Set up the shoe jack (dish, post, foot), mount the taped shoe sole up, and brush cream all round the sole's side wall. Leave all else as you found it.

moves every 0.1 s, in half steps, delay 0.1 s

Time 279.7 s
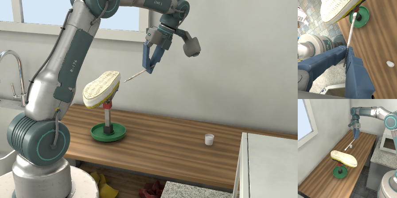C521 R500586539466594492580534549004e460514471

R589542535482474450500
R589540535479472447500
R591538536479470447500
R592538537476468449500
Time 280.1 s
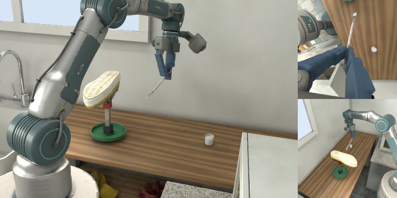C521 R520595548502597476578513561004e464522484

R592536537474468451500
R592536537473468452500
R592534537471466453500
R591532539471468456500
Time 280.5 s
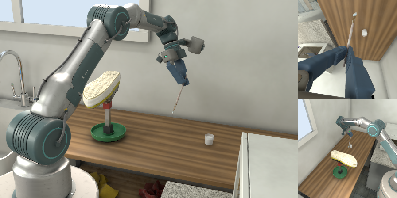C521 R541603556541584464564502577004e466534497

R589534540476472459500
R582540538484480469500
R571546533491488477500
R547546520
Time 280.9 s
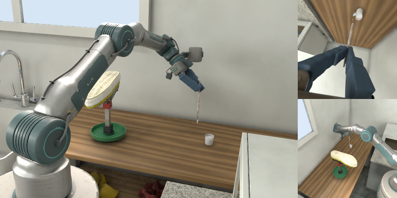C521 R559612565566564461551500586004e470549508

R519538507499496494500
R503518499
hold
hold
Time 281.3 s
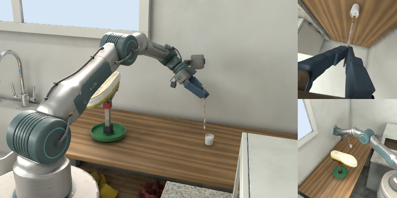C521 R564619568570561462549499587004e473557512

hold
hold
hold
hold
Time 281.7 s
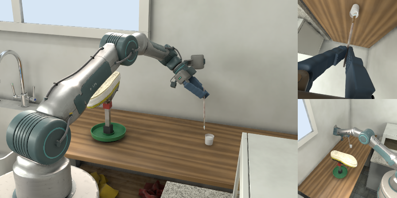C521 R564619568570561462549499587004e473558512

hold
hold
hold
hold
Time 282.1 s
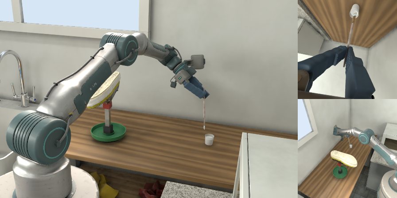C521 R564619568570561462549499587004e473558512

hold
hold
hold
hold
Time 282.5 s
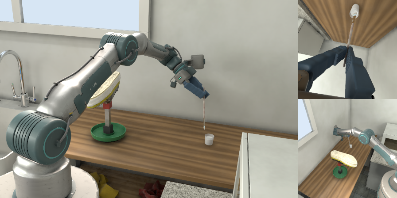C521 R564619568570561462549499587004e473558512

hold
hold
hold
hold
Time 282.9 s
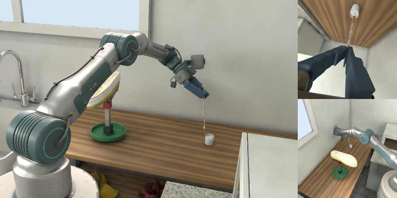C521 R564619568570561462549499587004e473558512

hold
hold
hold
hold
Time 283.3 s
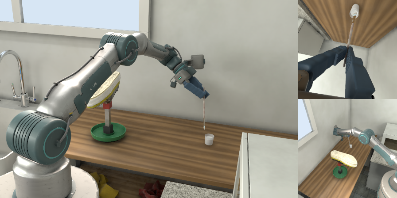C521 R564619568570561462549499587004e473558512

hold
hold
hold
hold
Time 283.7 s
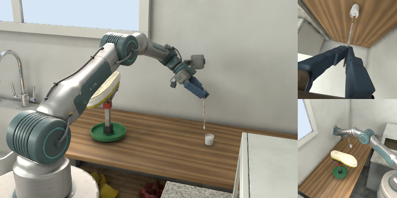C521 R564619568570561462549499587004e473558512

hold
hold
hold
hold
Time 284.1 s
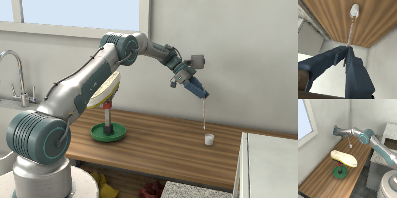C521 R564619568570561462549499587004e473558512

hold
hold
hold
hold
